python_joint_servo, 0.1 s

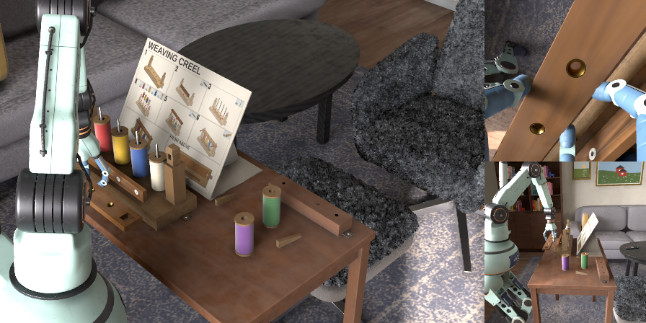R joints -53 36 115 -16 25 66, 241 361 60, 0 0 -100, 100 2 0, 61, tips 0 -44 147, 29 20 145, -30 21 146. Torso joints 268. Base. Camera -518 -1058 1229, 55 60 -58, 74 -68 0
arm.servo_j([-0.923, 0.626, 2.011, -0.274, 0.429, 1.148])
arm.gripper.move(0.061)
arm.move_thumb(0.000, -0.044, 0.147)
arm.move_index(0.029, 0.020, 0.145)
arm.move_middle(-0.030, 0.021, 0.146)
torso.move(0.268)
base.move(0.000, 0.000, 0.000)

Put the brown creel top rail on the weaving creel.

arm.servo_j([-0.933, 0.530, 2.017, -0.228, 0.518, 1.108])
arm.gripper.move(0.043)
arm.move_thumb(0.000, -0.025, 0.143)
arm.move_index(0.020, 0.011, 0.142)
arm.move_middle(-0.020, 0.012, 0.143)
